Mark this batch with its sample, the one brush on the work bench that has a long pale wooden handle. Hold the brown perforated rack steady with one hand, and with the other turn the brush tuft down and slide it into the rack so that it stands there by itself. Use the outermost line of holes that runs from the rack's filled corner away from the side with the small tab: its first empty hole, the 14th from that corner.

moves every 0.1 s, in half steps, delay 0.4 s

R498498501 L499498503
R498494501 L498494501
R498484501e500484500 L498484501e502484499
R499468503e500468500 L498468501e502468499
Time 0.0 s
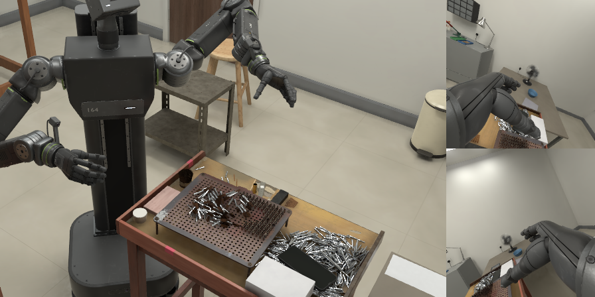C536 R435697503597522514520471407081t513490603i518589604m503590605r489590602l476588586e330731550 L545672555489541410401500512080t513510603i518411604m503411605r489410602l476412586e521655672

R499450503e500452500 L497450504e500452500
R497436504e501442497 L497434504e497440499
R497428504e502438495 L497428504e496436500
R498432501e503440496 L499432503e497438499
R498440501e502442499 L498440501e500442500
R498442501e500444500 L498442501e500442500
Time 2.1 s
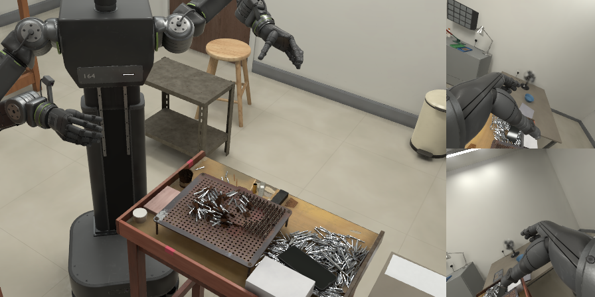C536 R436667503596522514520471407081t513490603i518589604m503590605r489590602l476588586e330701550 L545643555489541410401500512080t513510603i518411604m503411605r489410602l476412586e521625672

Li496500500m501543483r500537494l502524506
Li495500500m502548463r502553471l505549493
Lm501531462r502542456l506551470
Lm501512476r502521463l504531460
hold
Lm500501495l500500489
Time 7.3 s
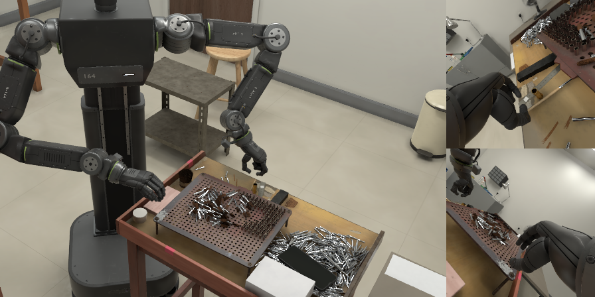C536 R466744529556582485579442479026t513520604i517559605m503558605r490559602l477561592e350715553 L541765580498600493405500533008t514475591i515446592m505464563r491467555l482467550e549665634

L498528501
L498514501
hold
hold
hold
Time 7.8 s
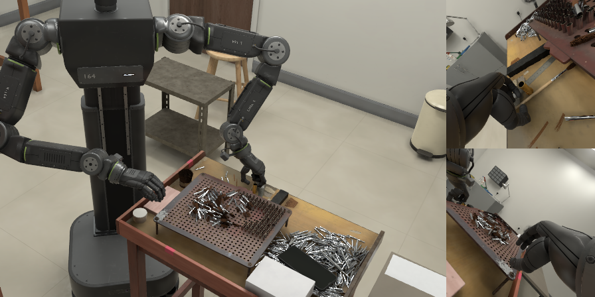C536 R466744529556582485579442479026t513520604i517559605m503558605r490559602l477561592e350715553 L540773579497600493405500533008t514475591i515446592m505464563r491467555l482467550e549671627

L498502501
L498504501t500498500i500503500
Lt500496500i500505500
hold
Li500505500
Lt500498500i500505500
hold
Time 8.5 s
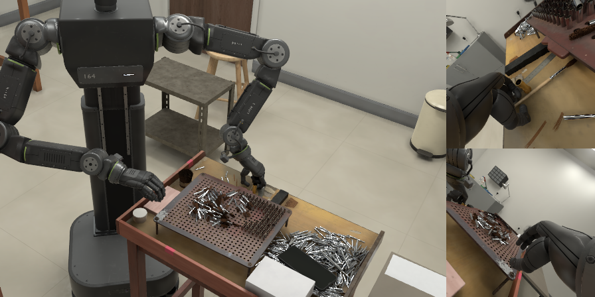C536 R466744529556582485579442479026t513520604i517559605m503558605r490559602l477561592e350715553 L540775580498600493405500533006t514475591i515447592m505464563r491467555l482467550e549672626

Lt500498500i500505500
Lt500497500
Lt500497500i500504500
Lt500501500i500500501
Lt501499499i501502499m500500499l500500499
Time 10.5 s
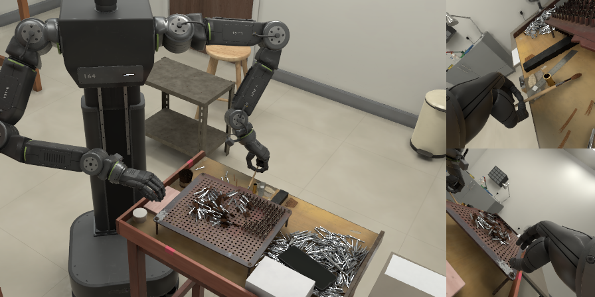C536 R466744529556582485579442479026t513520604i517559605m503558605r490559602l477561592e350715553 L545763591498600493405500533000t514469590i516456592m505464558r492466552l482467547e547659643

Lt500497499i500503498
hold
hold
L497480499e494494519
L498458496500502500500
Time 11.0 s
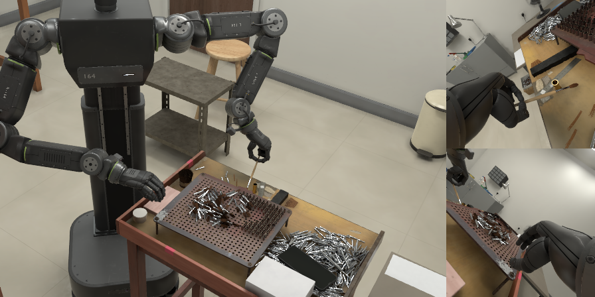C536 R466744529556582485579442479026t513520604i517559605m503558605r490559602l477561592e350715553 L545756592498600494405500533000t515469591i517457592m505464558r492465551l482466546e546655646

L497424490500508500500
L496400484500516500500
L497388472501528497500
L497390461503538496500
L496400450508546494500
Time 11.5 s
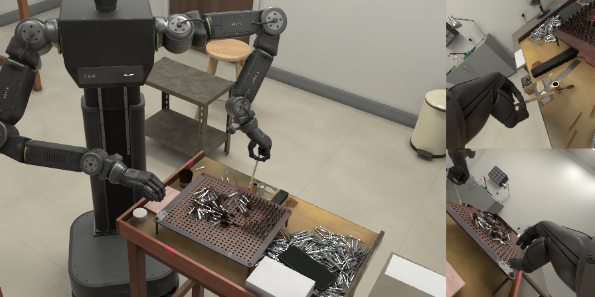C536 R466744529556582485579442479026t513520604i517559605m503558605r490559602l477561592e350715553 L545753592498600494406500533000t515469591i516457592m505464558r492465551l482466546e544653651

L495410444513546491500
L494422437516546487500
L494432433518544484500
L492440429519542481500
L492448425518542479500
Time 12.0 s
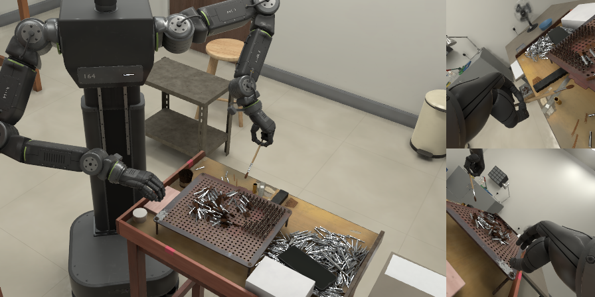C536 R466744529556582485579442479026t513520604i517559605m503558605r490559602l477561592e350715552 L545732585499600497415500553000t515469591i516457592m505464558r492465551l482466546e539643658

L491454423517542477500
L491460419515542476500
L492466416515540476500
L491470414514540475500
L492476412513540473500
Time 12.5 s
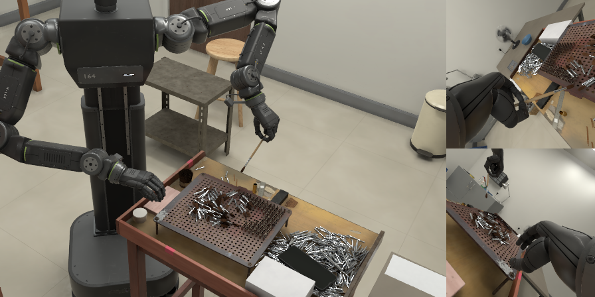C536 R466744529556582485579442479026t513520604i517559605m503558605r490559602l477561592e350716553 L544719571511599509435500576000t515469591i516457592m505464558r492465551l482466546e543645651

R498500501 L491480410510542472500
R500510500 L491486410508542473500
R503520501 L491490410506542472500
R503530501 L492496412506542472500
R504536500 L492498412503542471500
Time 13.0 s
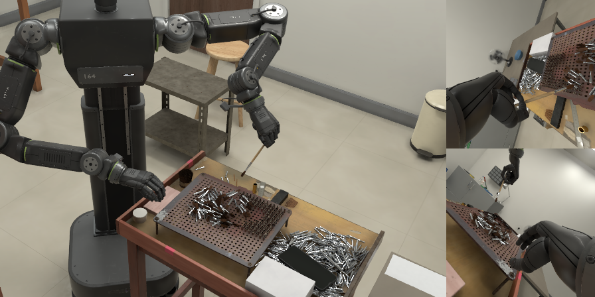C536 R466744529556582485579442479026t513520604i517559605m503558605r490559602l477561592e350716553 L544713554531594514459500591000t515469591i516457592m505464558r492465551l482466546e549655637

R504538500 L491502414502540470500e498542436
R504538500 L490506417500540470500
R503534501 L491510419499542471500
R501528502 L492514421498542470500
R499524503 L493518422495542469500
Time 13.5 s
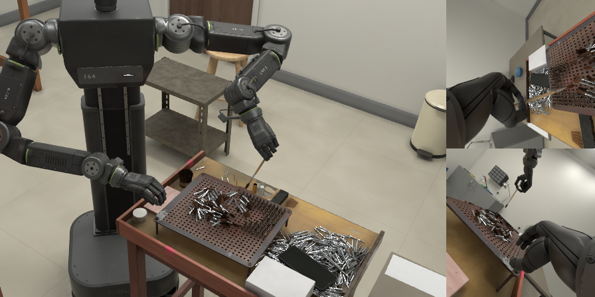C536 R467749529556582485579442479026t513520604i517559605m503558605r490559602l477561592e352717554 L544712535551586506487501599000t515469591i516457592m505464558r492465551l482466546e550666623

R498520501 L493524422495538469500
R498514501 L493532418491530466500
L492540416491522466500
L492540425491512471500
L494534442493506479500
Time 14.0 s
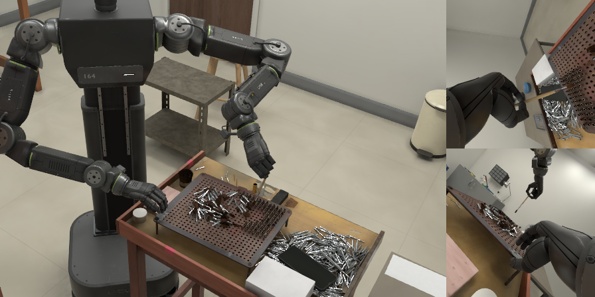C536 R468756529556582485579442479026t513520604i517559605m503558605r490559602l477561592e354719556 L543714518567573489515501599000t515469591i516457592m505464558r492465551l482466546e548673613

L496522466
L496512484
hold
hold
hold
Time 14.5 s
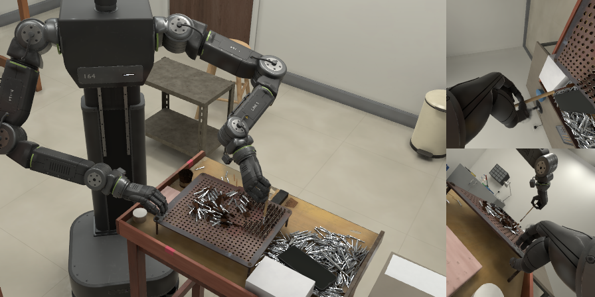C536 R468757528556582485579442479026t513520604i517559605m503558605r490559602l477561592e354719556 L543721503578558478527501596000t515469591i516457592m505464558r492465551l482466546e544682602

hold
L496502502
L496508502
L496514502502500499500
L497516499
L497516499
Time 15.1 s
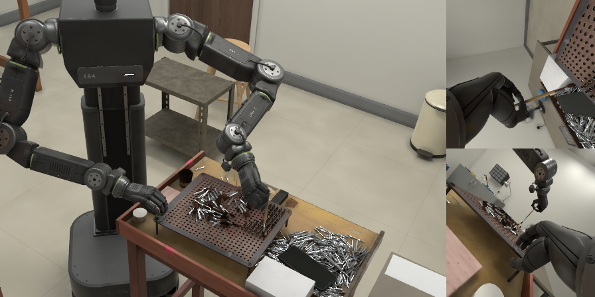C536 R468757528556582485579442479026t513520604i517559605m503558605r490559602l477561592e354719556 L543722501579557477527501596000t515469591i516457592m505464558r492465551l482466546e543682602

L497514499502500499500
L496510500
hold
hold
hold
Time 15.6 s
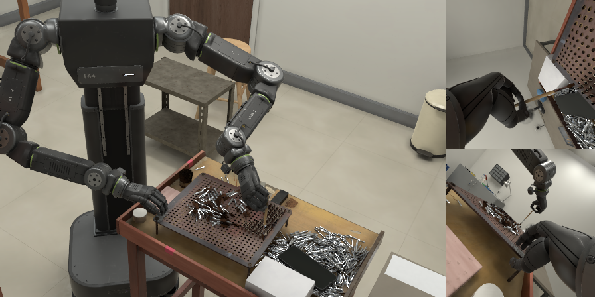C536 R468757528556582485579442479026t513520604i517559605m503558605r490559602l477561592e354719556 L543725501579557478527500596000t515469591i516457592m505464558r492465551l482466546e543684601

hold
R498502501 L499498503
R498506501 L499500503
R497508504
R497506504 L499502503
L496504502
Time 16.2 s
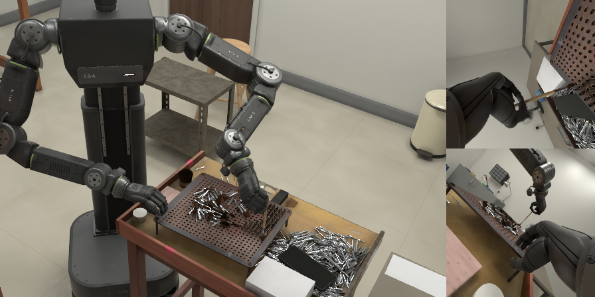C536 R468757528556582485579442479026t513520604i517559605m503558605r490559602l477561592e354719556 L543726501579557478527500596000t515469591i516457592m505464558r492465551l482466546e542684601

R498500501 L496506502
L496508502e500498496
L498510501
L498510501
L498510501
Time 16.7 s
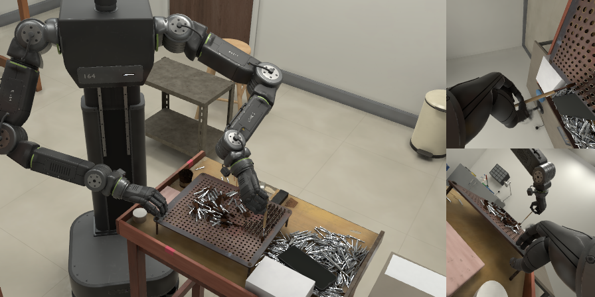C536 R468759529556582485579442479027t513520604i517559605m503559605r490559602l477561592e354720556 L543727501579557478527500596000t515469591i516457592m505464558r492465551l482466546e542684601

hold
hold
hold
hold
L498510501
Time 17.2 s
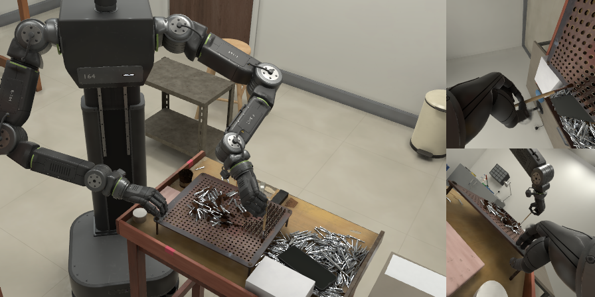C536 R468759529556582485579442479027t513520604i517559605m503559605r490559602l477561592e354720556 L543730501579557478527500596000t515469591i516457592m505464558r492465551l482466546e542685600

L498522501
L496532502
L496534502
L496532502
L499526503
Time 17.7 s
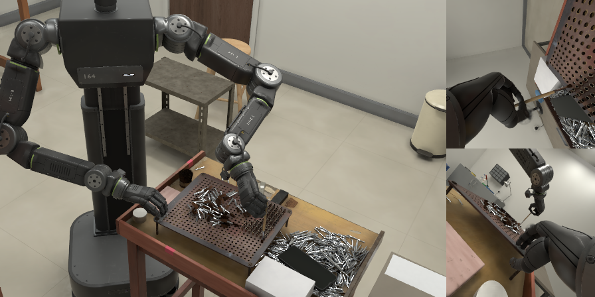C536 R468759529556582485579442479027t513520604i517559605m503559605r490559602l477561592e354720556 L543731501579557478527500596000t515469591i516457592m505464558r492465551l482466546e542685600

hold
L498506501
hold
hold
Rm500499500
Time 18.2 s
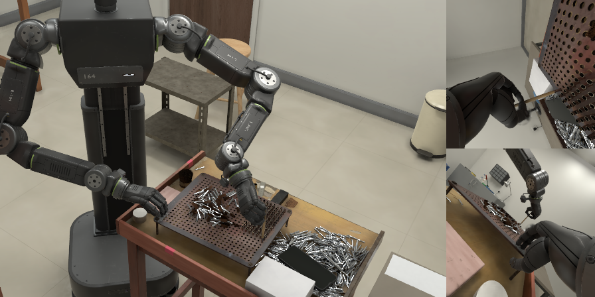C536 R468759529556582485579442479027t513520604i517559605m503559605r490559602l477561592e354720556 L543737501579557478527500596000t515469591i516457592m505464558r492465551l482466546e540688600

hold
Lt499498499i500502499
Lt500499500i500501500
Rm500498500 Lt500501500i500499500
Lt501502500i500498500
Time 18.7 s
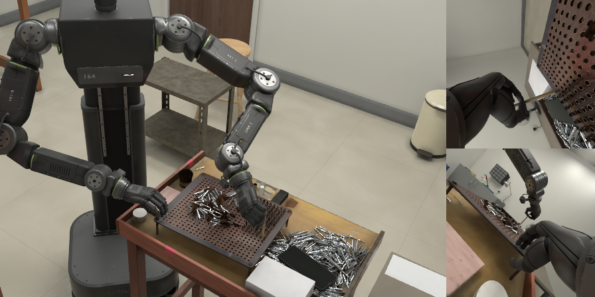C536 R468759529556582485579442479027t513520604i517559605m503559605r490559602l477561592e354720556 L543738501579557478527500596000t515469591i516457592m505464558r492465551l482466546e540688599

Lt500503500i500497500
Rm500498499 Lt500505500i499493500m500500501r500500501l500500501
Lt500505500i499492500m500500502r500500502l500501502
Lt500503500r500501503
Lt500501500m500500502l501501502
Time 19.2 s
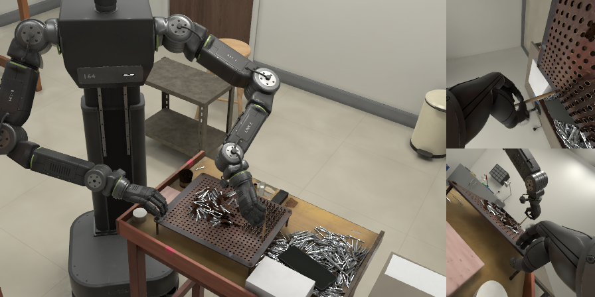C536 R468758529556582485579442479027t513520604i517559605m503559606r490559602l477561592e354720556 L543738501579557478527500596000t515471591i516455592m505464558r492465551l482466546e540688599

Lm500500502r500500502
L493496504t499503500i499496500m500500503r500500502l501500501
L481494508m500500502l500500501
R498494501 L465488511t500503500
R498482501 L449476515
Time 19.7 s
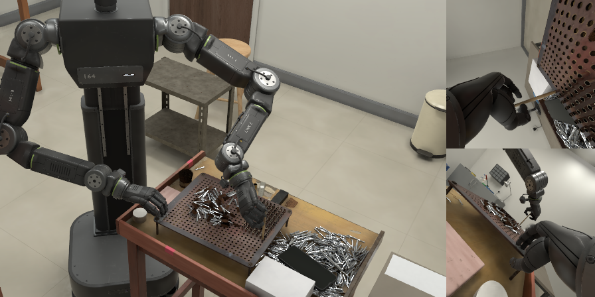C536 R468759529556582485579442479027t513520604i517559605m503559605r490559602l477561592e354720556 L543738501579557478527500596007t515475591i515447592m505464560r492466554l482467549e540688599

R493462504 L438460519
R480440506m500501500 L430438521
R465422511 L428424522
R454406515 L430418521
R452408516 L438424519e499484480
